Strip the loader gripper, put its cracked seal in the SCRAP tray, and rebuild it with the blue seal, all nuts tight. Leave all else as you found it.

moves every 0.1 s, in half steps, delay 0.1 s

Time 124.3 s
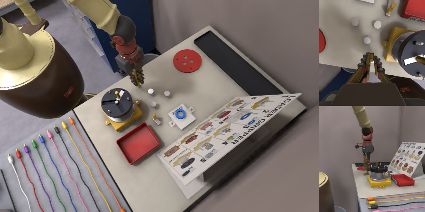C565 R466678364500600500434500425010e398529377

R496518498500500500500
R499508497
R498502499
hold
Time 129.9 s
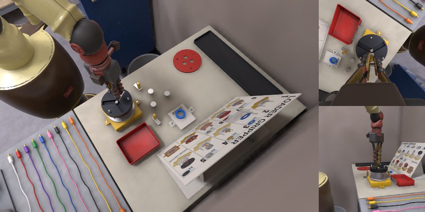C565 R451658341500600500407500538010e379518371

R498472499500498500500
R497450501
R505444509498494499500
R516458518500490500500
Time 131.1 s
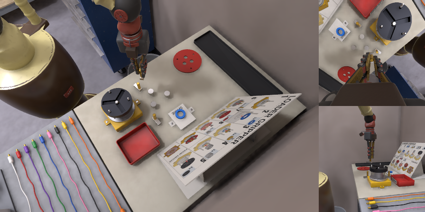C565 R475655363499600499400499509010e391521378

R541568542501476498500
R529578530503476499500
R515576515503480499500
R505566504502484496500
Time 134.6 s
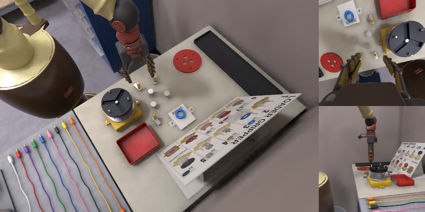C565 R471659359501600500409501459080e392522376

R456484455499482502540
R456486455499482502534
R456484455498482499500
R454488454497482501500
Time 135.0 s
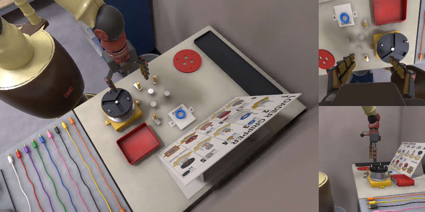C565 R463657350500600501415501448115e385520374

R454490454499484502500
R456500457499484502500
R461508459500484500500
R470520469497486501500
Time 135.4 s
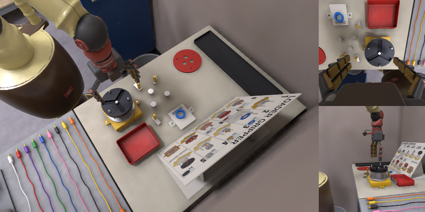C565 R454656340500600500422501438132e380518371

R480528480497488501500
R491522492
R496506498500498500500
hold
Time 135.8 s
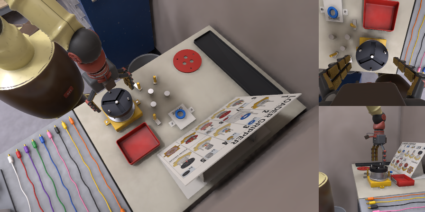C565 R449661336500600500427500431132e381519369

hold
R496516498
R496534498
R496538500
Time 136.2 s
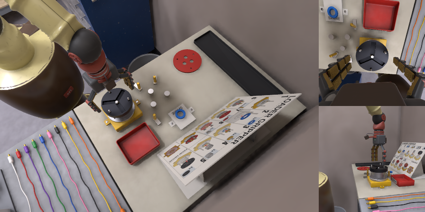C565 R449662336500600500427500431132e381519368

R496526498
R496520500
R496516500
R497510501
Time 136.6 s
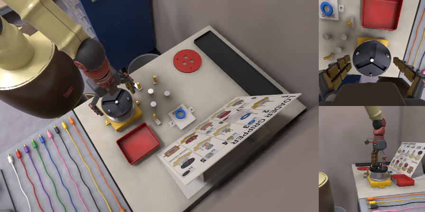C565 R449669336500600500427500431132e385522367

R498502499
hold
R496496498500500500476
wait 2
R498498499
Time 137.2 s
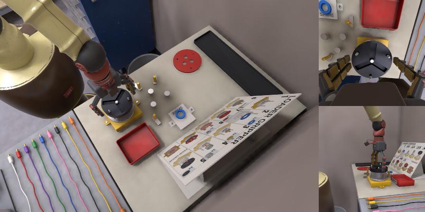C565 R449670336500600500427500431132e386523366

hold
hold
hold
hold
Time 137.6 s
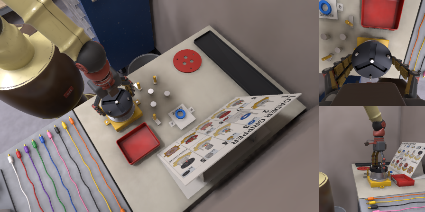C565 R449670336500600500427500431119e386523366

hold
hold
hold
hold
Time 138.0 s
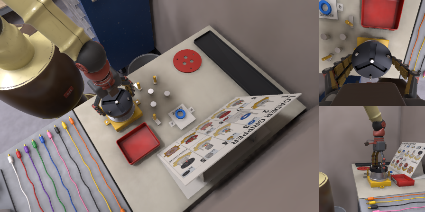C565 R449670336500600500427500431119e386523366

R496470498
R496442498
R498420499
R498418499500498500500
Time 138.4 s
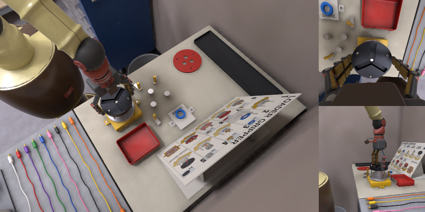C565 R449666336500600500427500431119e383521368

R505438485500492500500
R515462465500486500500
R526488439500480500500
R535500419500474500500
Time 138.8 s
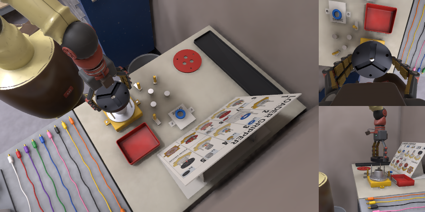C565 R450654333500600500431500427119e378517369

R538508407500470500500
R538514403498468499500
R538514403498466499500
R540514402496466498500
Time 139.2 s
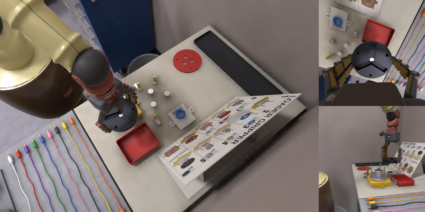C565 R459657315499600501448501415119e387523359

R540514402496466498500
R540516402496466498500
R542516403498466499500
R542516403499466497500
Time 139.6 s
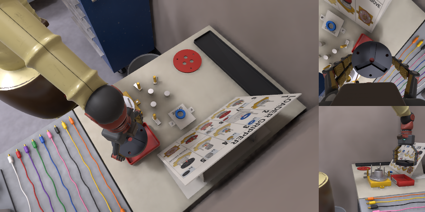C565 R467661295499600501471500404119e397533346

R542514403499466497500
R541516405496466498500
R539524410496468498500
R535538419496468498500
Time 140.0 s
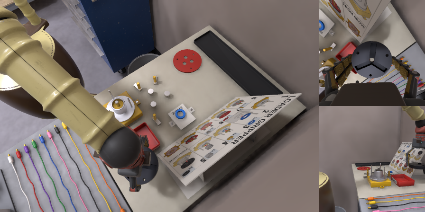C565 R476666274499600501496501400119e405547333

R529556434496468498500
R523568453496470498500
R513574475499472497500
R507568490499476497500
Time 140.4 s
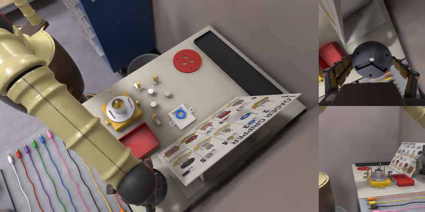C565 R483678259499600501519501402119e412564323

R500550500496486498500
R499530502
R500518504498500499500
R498516504
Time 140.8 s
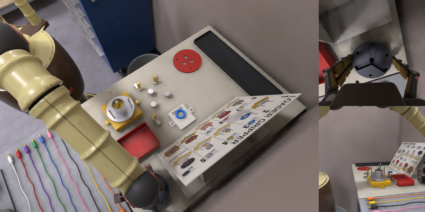C565 R484691257500600500530500405119e414571321

R498508504
hold
hold
R498500504500500500513
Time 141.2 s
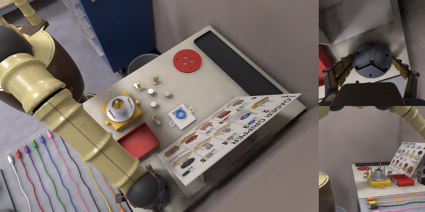C565 R484693257500600500530500405119e415573320

hold
hold
hold
hold
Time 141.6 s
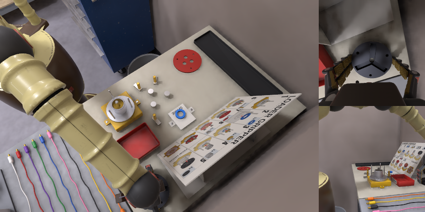C565 R484693257500600501530501405119e415574320

hold
hold
hold
hold
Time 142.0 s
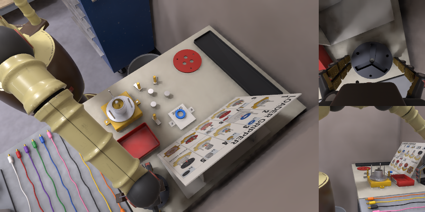C565 R484693258500600500530501405132e415574320

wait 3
R498496504
hold
hold
R498496504
hold
R498492504
R498474504
R498452506498502499500
R492446518498508499500
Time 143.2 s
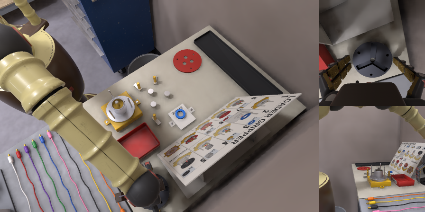C565 R484691258500600500530500405132e414573320

R482454536500514500460
R472458560502524501460
R466454579500532500460
R460452592500536500500
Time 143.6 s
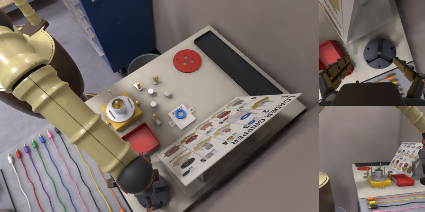C565 R480682267500600500517500401132e411561326

R458450597502536501500
R458452597504536502460
R457454595504536502460
R458454593502536501460
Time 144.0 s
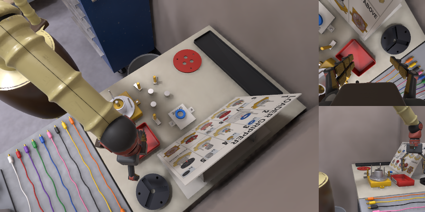C565 R471672286501600499490499400112e403544338

R457452595502538501460
R457452595504538502468
R457454595504536502500
R458454593502536501500
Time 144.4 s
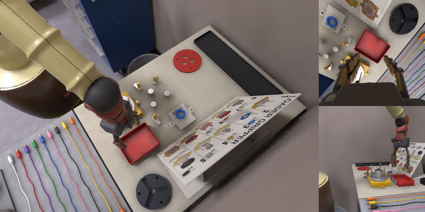C565 R463663306501600499464499407075e394530351

R457454595502538501500
R457454595504536502500
R458460591504534502500
R466474574504530502500
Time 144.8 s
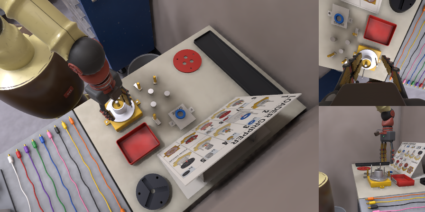C565 R454654326501600499441500419066e383520364

R473490558502524501500
R484514532502514501500
R493534512502506501500
R497546503
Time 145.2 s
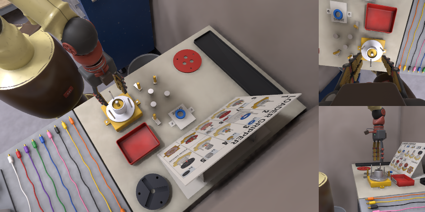C565 R450654336500600499429499429066e377517371

R497542501502502501500
R496524500
R496504500501500498500
hold
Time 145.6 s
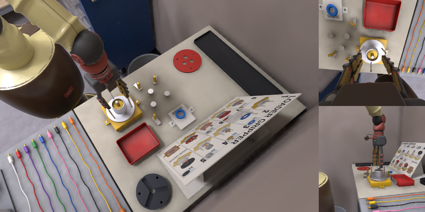C565 R450662336499600500429500430067e381520369

hold
hold
hold
R499500497
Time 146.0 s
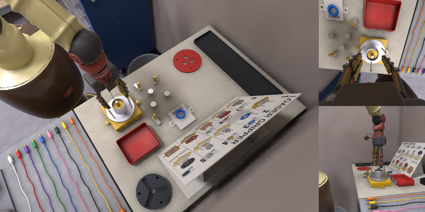C565 R450662336500600500429500430066e381520369

R498500495
hold
hold
hold
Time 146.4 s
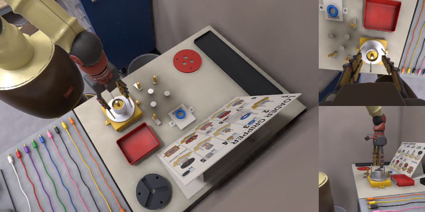C565 R450662336500600500429500430066e381520368

hold
hold
hold
hold
hold
R496496500
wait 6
R494516498
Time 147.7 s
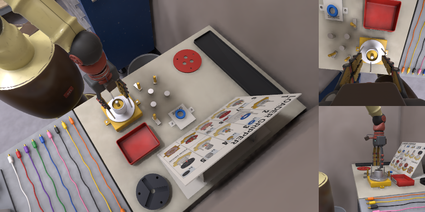C565 R449662336500600500429500430066e381520368

R494534499
R494540499
R498530499
R496522498
